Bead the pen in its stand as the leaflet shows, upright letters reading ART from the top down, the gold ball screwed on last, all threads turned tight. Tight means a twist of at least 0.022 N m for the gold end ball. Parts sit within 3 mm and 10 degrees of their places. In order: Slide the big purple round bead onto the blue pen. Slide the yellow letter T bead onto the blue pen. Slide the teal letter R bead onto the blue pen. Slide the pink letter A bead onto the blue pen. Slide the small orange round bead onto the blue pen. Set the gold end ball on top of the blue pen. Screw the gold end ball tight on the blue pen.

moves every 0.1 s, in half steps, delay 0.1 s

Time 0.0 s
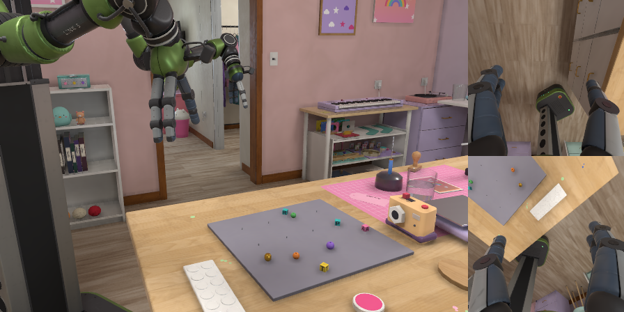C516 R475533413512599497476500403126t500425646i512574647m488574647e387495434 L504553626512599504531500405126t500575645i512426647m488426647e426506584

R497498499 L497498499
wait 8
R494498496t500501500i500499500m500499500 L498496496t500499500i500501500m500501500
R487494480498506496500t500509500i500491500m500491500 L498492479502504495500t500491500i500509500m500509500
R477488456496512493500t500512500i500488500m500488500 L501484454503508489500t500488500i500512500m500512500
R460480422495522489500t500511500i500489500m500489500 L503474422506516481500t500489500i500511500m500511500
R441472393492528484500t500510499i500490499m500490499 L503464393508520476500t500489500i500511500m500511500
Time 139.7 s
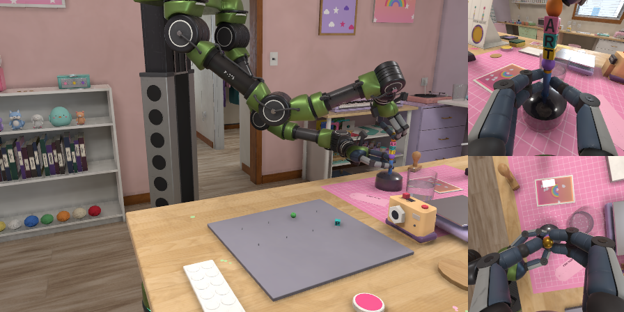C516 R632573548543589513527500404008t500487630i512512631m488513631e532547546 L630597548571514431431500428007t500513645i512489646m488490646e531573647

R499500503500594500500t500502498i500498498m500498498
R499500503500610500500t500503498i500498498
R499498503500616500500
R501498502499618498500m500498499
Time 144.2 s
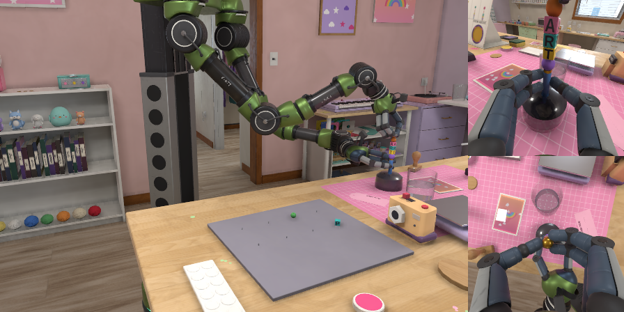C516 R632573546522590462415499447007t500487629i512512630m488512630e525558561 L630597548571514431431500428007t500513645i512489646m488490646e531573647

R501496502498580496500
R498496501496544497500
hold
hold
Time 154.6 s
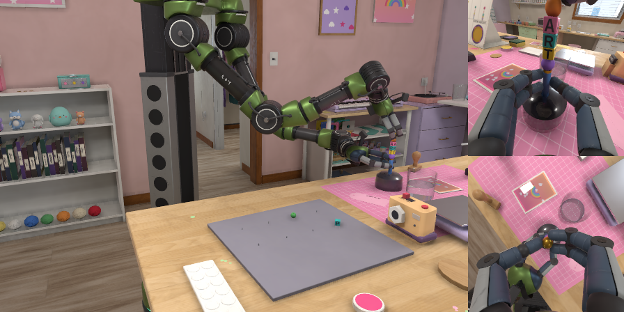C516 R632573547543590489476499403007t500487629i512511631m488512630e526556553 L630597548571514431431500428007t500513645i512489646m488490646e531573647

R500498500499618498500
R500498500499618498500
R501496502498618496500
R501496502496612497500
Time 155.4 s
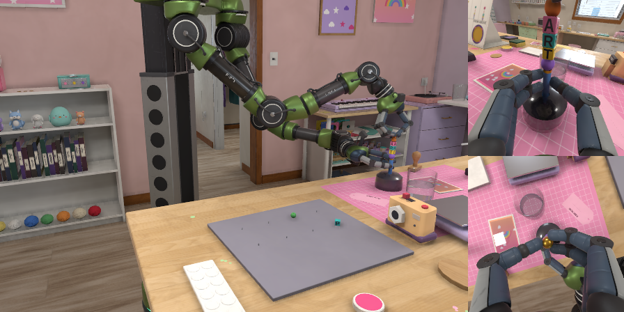C516 R632573546505590456401499486007t500487629i512511631m488512630e530553567 L630597548571514431431500428007t500513645i512489646m488490646e531573647

hold
R497498499
Rt500501499i500499499m500499499
R496498497500496500500t500500501i500499500m500499500
R496498497499476498500t500498500i500502500m500502500
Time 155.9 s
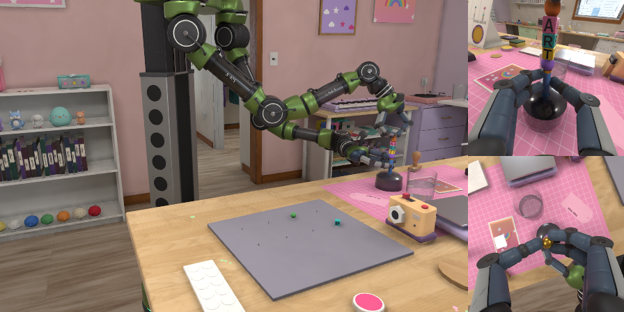C516 R632573546505589455401500488007t500487629i512511631m488512631e530553568 L630597548571514431431500428007t500513645i512489646m488490646e531573647

R495498498500440500500t500497500i500503500m500503500
R496498500502408499500i500503500m500503500
R496498500502390499500
R496496500502384499500i500502500
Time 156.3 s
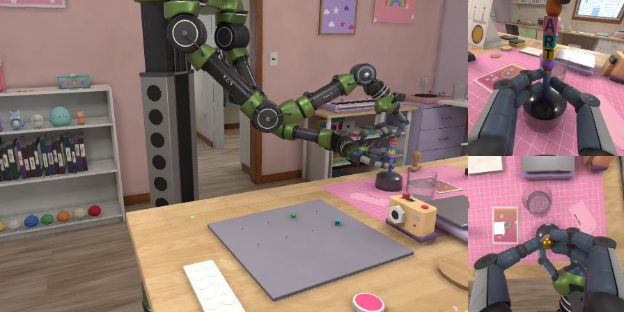C516 R632573546520589460411499454013t500484629i512514631m488514631e526557565 L630597548571514431430500428007t500513645i512489646m488490646e531573647

R498496501501382497500
R498496501502382499500
R496498502502382499500
R496498502502380499500
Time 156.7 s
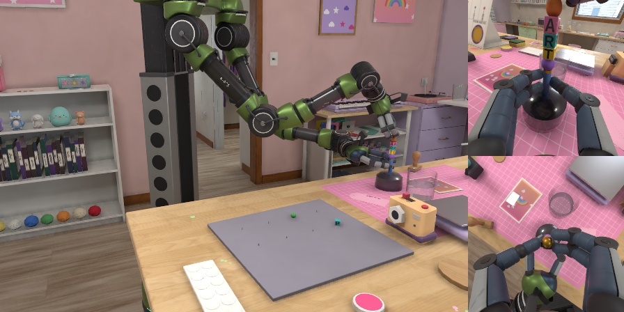C516 R632573547541589481460499409014t500484629i512515631m488515631e523559556 L630597548571514431430500428007t500513645i512489646m488490646e531573647

R496496500503380501500
R496496500504402500500
R496494500504438500500
R496496502503472501500
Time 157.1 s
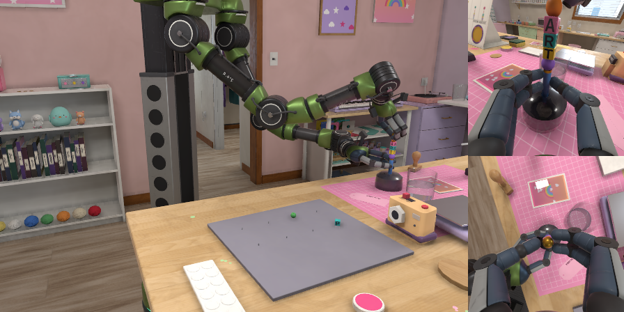C516 R632573547545589509522500402014t500484629i512515631m488515631e530550548 L630597548571514431431500428007t500513645i512489646m488490646e531573647

hold
hold
hold
R498498501498504501500t500504500i500496500m500495500
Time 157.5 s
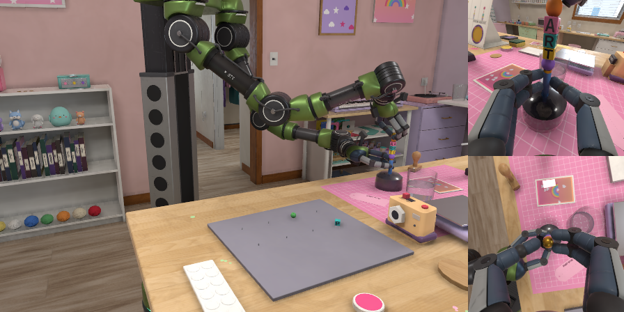C516 R632573548543589513529500404014t500484629i512515631m488515631e532547546 L630597548571514431431500428007t500513645i512489646m488490646e531573647

R499498503498512501500t500505500i500495500
R499498503498544501500i500495500m500495500
R499500503500578500500t500499500m500500499
R499500503500602500500t500502499i500499499m500498499
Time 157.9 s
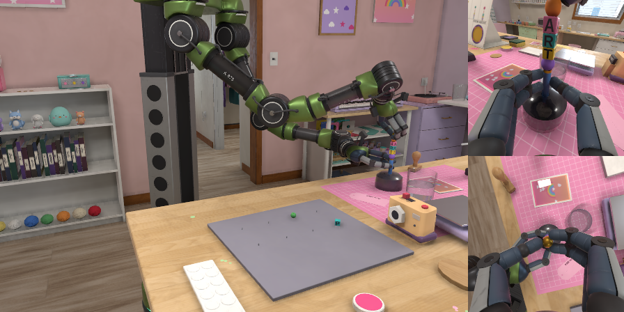C516 R632573548544590506515500401008t500487630i512512631m488512631e531549547 L630597548571514431431500428007t500513645i512489646m488490646e531573647

R499498503499614498500t500503498i500498498m500497498
R501498502499616498500t500504498
R501498502499618498500
R500498500499618498500
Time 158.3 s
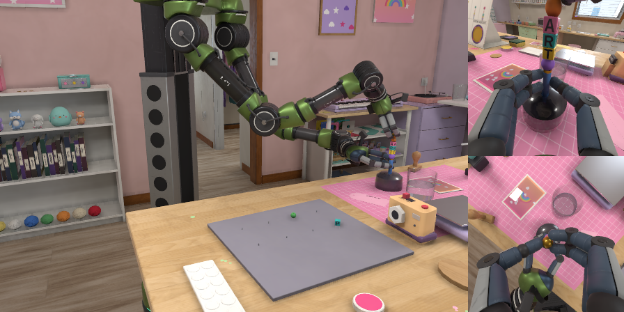C516 R632573547538590478452499412007t500487629i512512630m488512631e525557555 L630597548571514431431500428007t500513645i512489646m488490646e531573647

R500496500498618496500
R500496500498618496500
R501496502498612496500
R501496502496580497500
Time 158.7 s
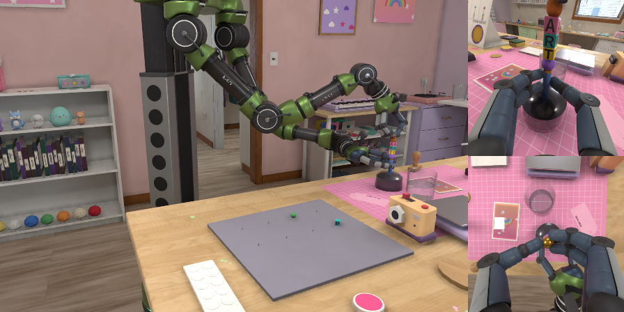C516 R632573546516590459407499462007t500487629i512512630m488512631e526557563 L630597548571514431431500428007t500513645i512489646m488490646e531573647

R499496503496544497500
hold
Rt500502499i500499500m500498499
hold
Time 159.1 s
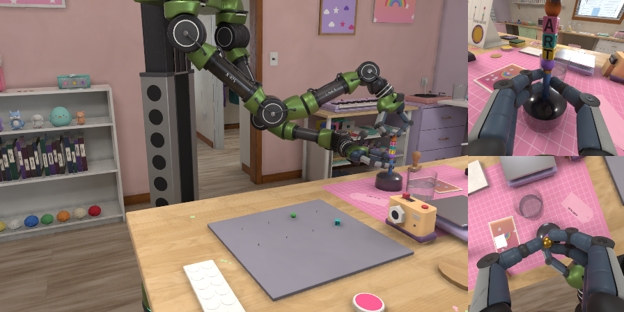C516 R632573546505589455401500488007t500487629i512512630m488512631e530553567 L630597548571514431431500428007t500513645i512489646m488490646e531573647

hold
R497498499500496500500t500501500m500499500
R497498499500488500500t500500499i500500499m500499500
R497498499500456500500t500499500i500501500m500501500
R496498500500422500500t500497500i500503500m500503500
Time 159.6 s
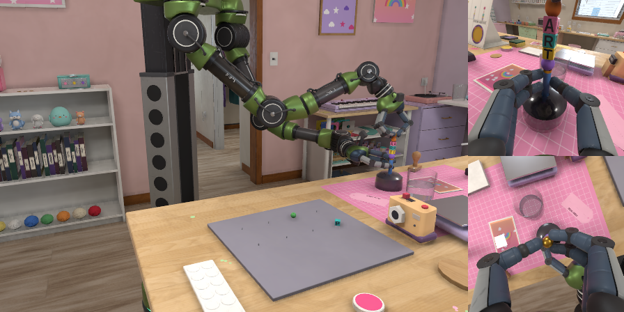C516 R632573546506589455401500486008t500487629i512512631m488512631e530553567 L630597548571514431430500428007t500513645i512489646m488490646e531573647

R496498500500398500500
R496498500500386500500
R496498500502382499500m500502500
R498496501502382499500
